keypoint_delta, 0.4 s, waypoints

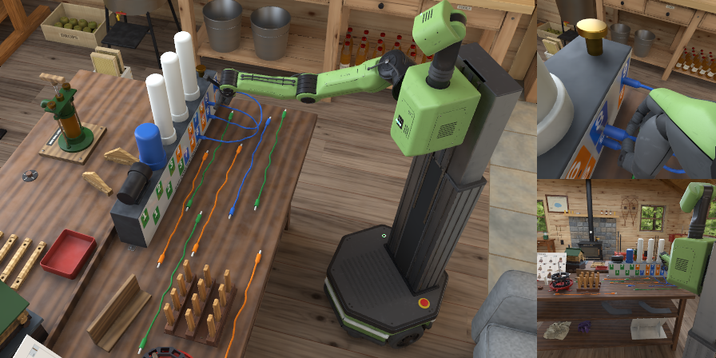R -203 1444 1586, -41 90 -14, 27 26 93, 0, tips 17 37 106, 19 55 108, 6 45 62, -10 43 56. Base. Camera 2345, 0 76 65, 100 0 0

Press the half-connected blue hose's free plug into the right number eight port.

R494496500496496492497499500t503516491i503485491m500500500r500500500 B500500500
